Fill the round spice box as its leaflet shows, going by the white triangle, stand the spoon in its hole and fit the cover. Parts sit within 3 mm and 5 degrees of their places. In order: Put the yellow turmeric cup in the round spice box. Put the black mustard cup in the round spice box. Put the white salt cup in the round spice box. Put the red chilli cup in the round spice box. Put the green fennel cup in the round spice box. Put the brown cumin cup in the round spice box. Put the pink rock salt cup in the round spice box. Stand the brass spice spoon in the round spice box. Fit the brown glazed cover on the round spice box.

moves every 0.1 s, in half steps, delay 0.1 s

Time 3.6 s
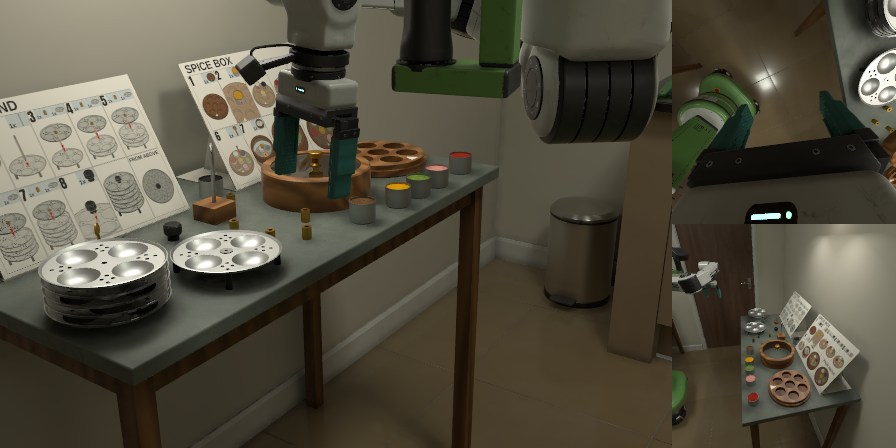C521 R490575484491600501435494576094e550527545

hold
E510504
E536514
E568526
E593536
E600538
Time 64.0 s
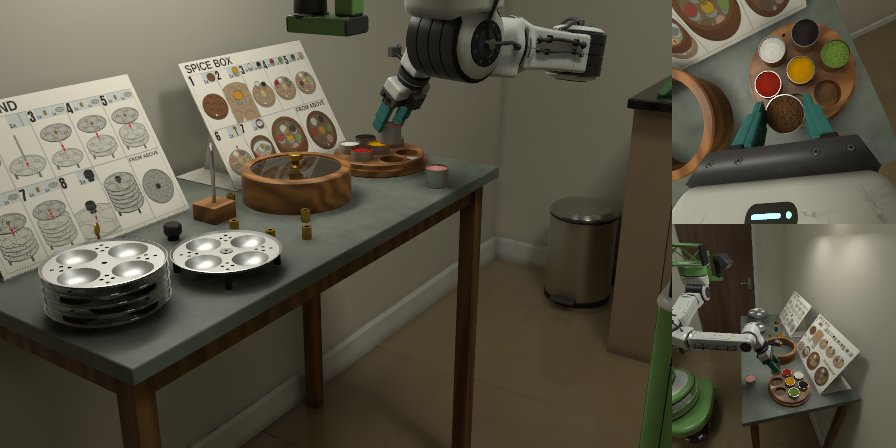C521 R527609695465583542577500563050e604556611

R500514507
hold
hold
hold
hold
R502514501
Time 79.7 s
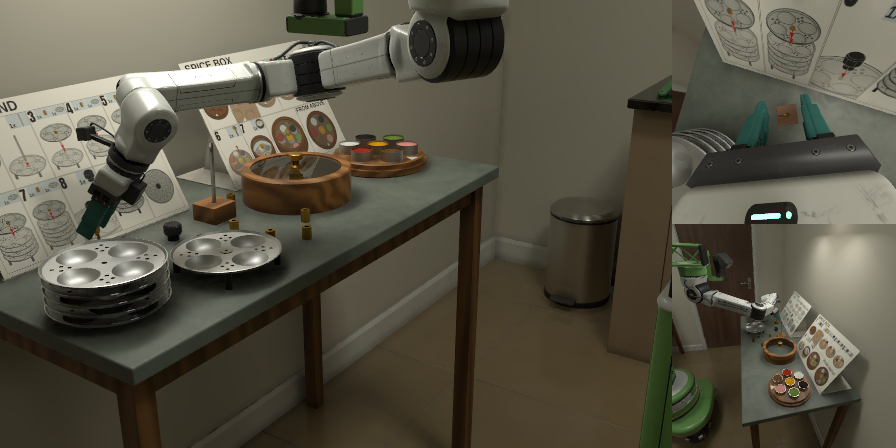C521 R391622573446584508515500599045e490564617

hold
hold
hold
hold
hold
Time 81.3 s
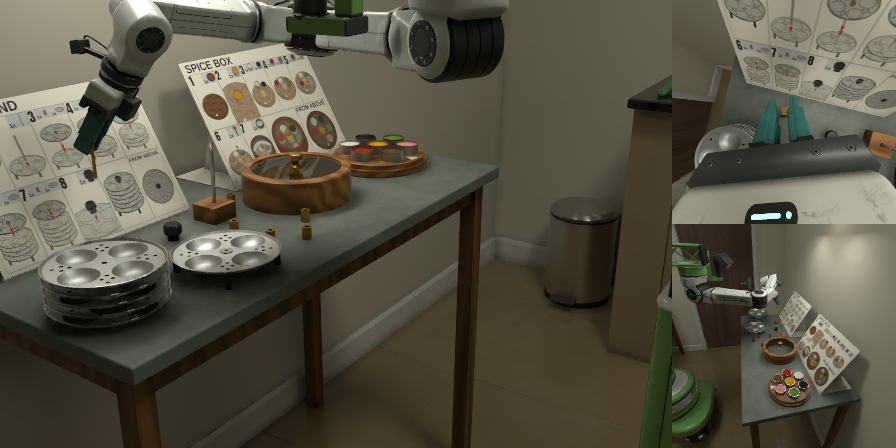C521 R393583576447584512522500597016e488544620

R553452575500508500500
R562478585500508500500
R564498588500508500500
R565510591500506500500
R564514588500506500500
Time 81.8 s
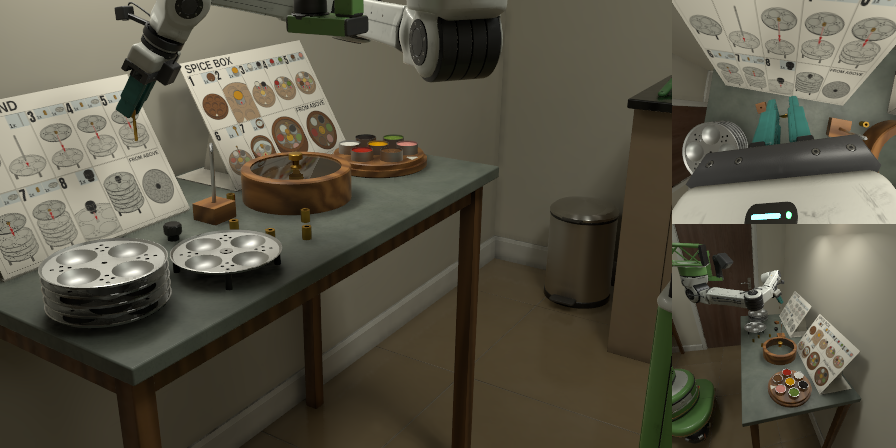C521 R408575597447584516529500596016e506539630

R564516588499506497500
R566516589499506497500
R565514591500506500500
R566514589500506500500
R564514588500506500500
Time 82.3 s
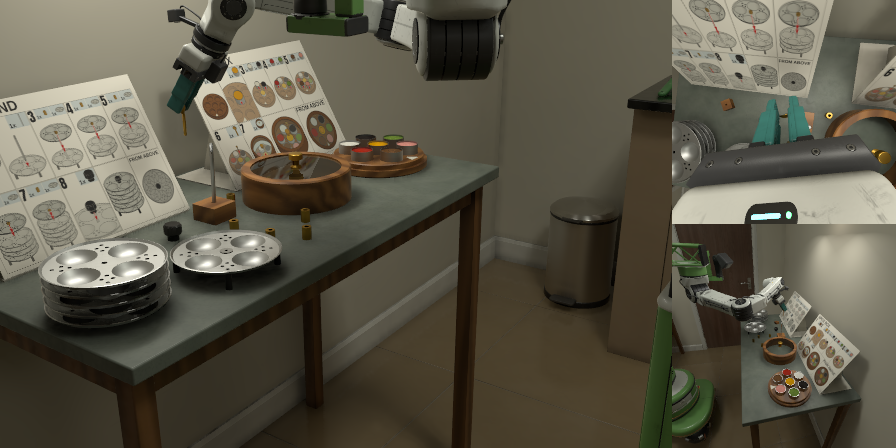C521 R426580621449584518534500594016e530544636

R563514590500506500500
R566516589500506500500
R566516589500506500500
R566514589500506500500
R564514588500506500500
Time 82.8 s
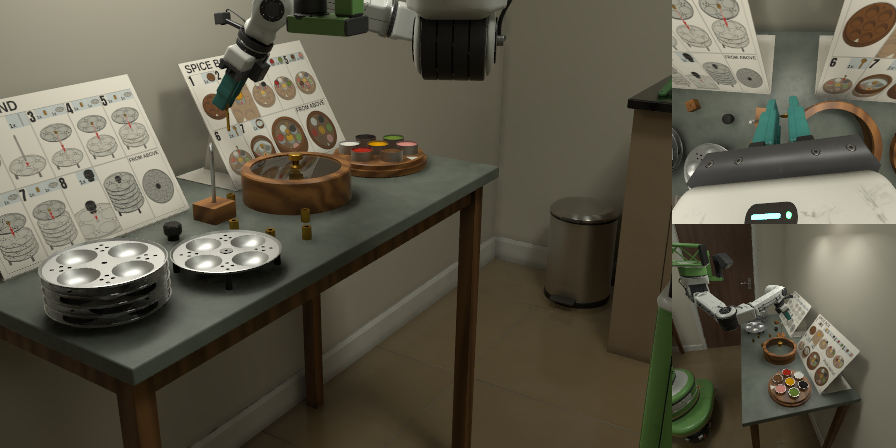C521 R443584645450584521539500592016e552549636

R566514589500506500500
R565514591501508498500
R566514589501508498500
R564516588502506501500
R566516589502506501500
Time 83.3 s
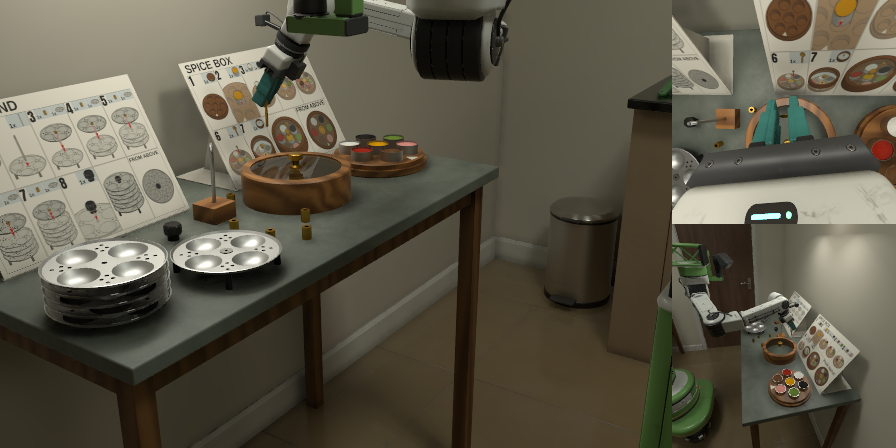C521 R460588669452584524545500590016e565553633

R566514589500506500500
R566512589500506500500
R564514588500506500500
R564514588500508500500
R563514590
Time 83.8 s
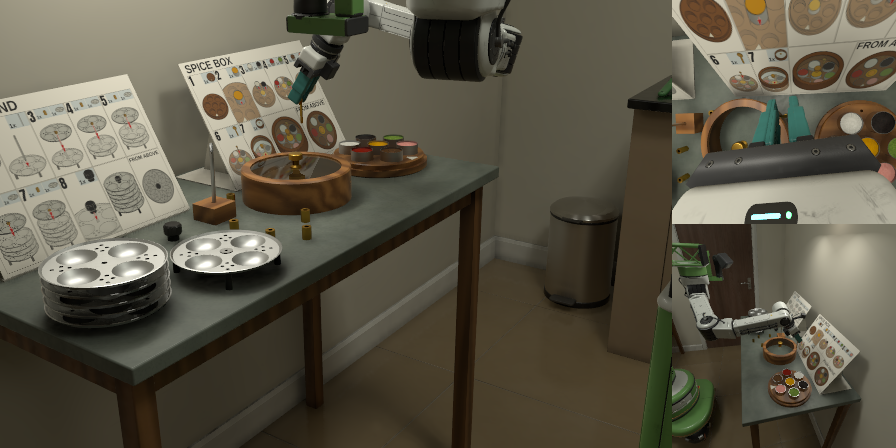C521 R477592693453584526549500587016e572556630

R565514591502506501500
R566518589503508499500
R565522587503508499500
R558532583500508500500
R553544575500508500500
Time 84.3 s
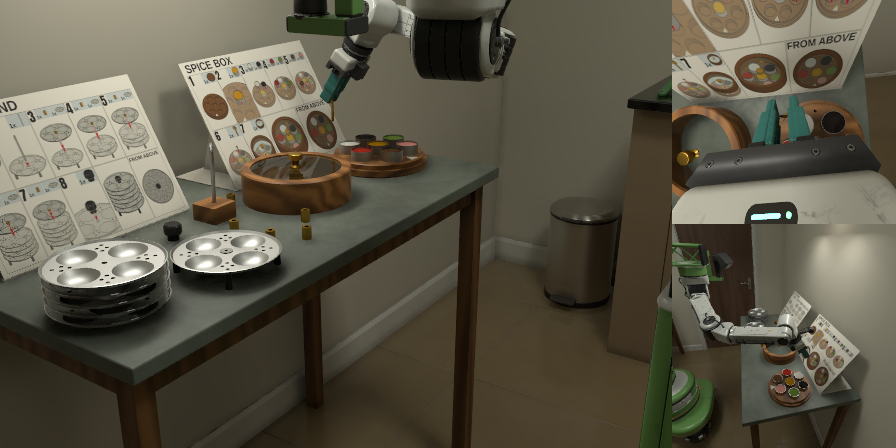C521 R494597716454584529554500584016e569557631

R541552556501506498500
R523550532503504499500
R508538514503504499500
hold
hold
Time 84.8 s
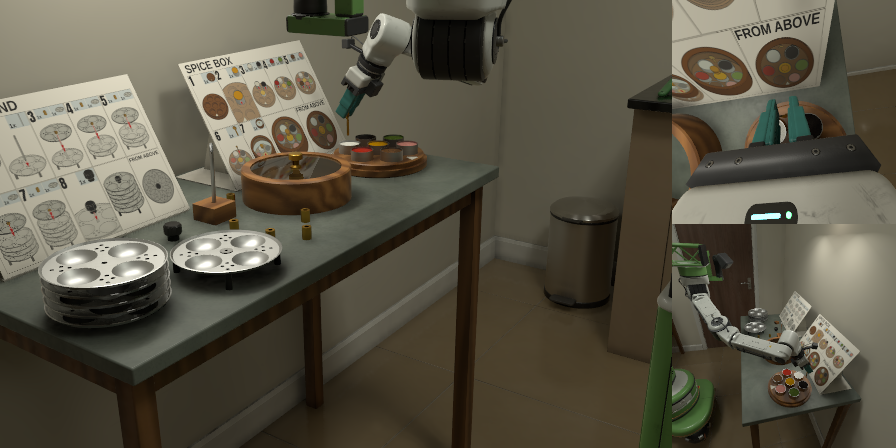C521 R502608727456584532558500582016e561560632

hold
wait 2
R500502500
R500506500
R500510500
R500512500
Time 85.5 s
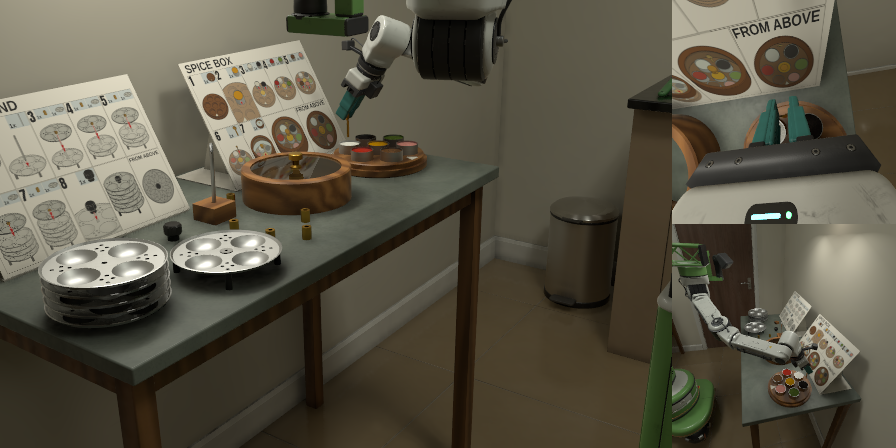C521 R502609727456584532558500581016e561560632

R500512500
R499510497
R501510498
R500510500
R500510500
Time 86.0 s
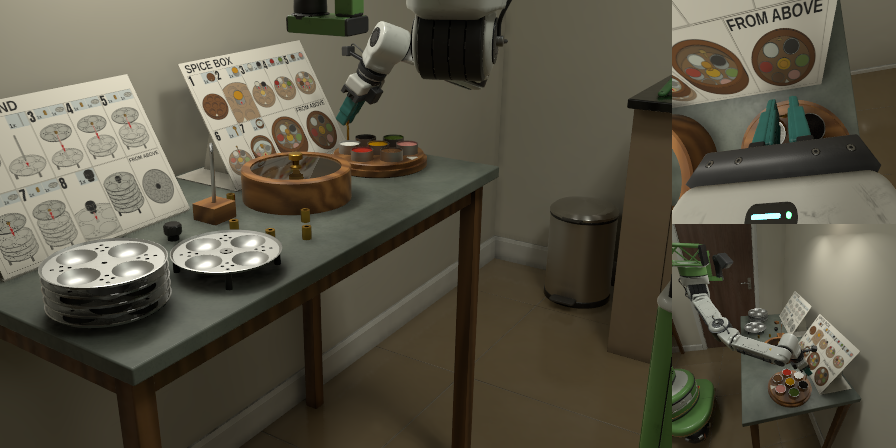C521 R502613727456584532558500582016e560562632

R500510500
R502512501
R500512500
R501510498
R501510498
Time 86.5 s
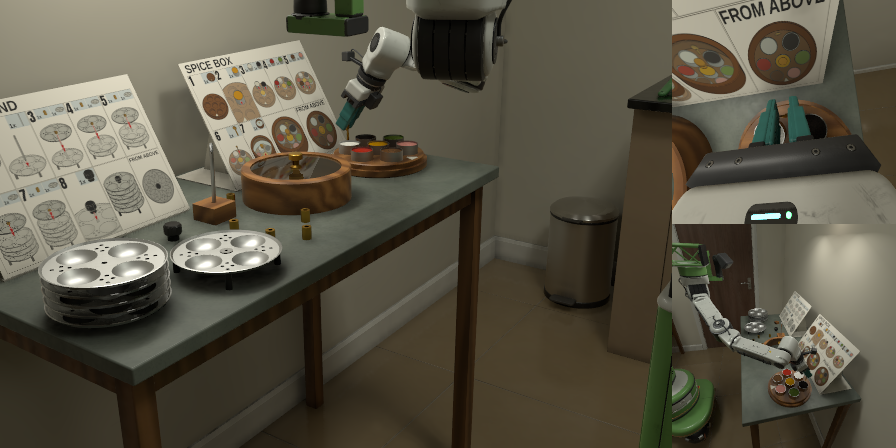C521 R502616727456584532558500581016e559564632

R500512500
R500512500
R500510500
R500510500
R500510500
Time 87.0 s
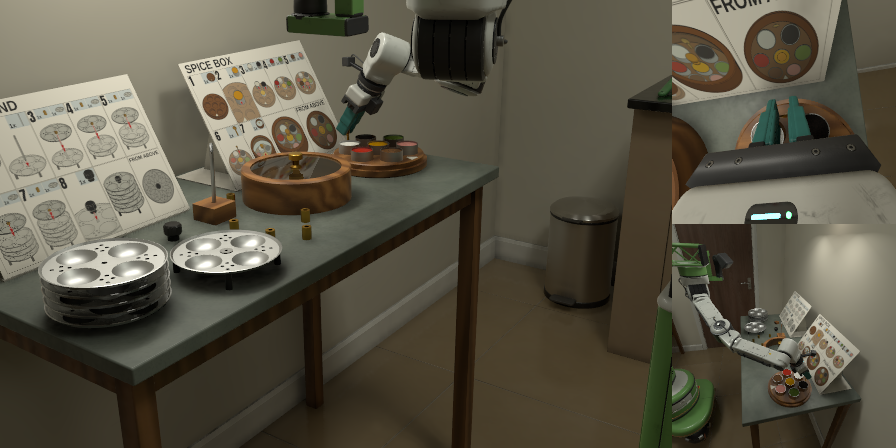C521 R502619727456584532558500582016e559565632

R500508500
hold
hold
hold
R500500500500500500518
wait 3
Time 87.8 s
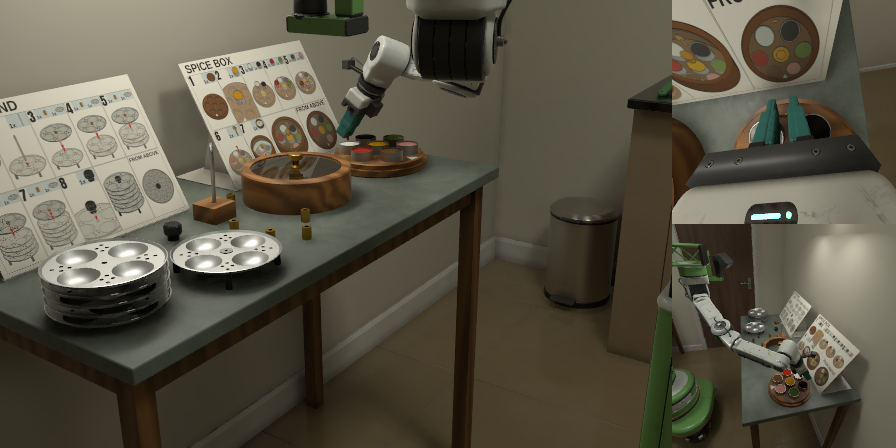C521 R502620727456584532558500581016e558566632

hold
hold
hold
hold
R501486498
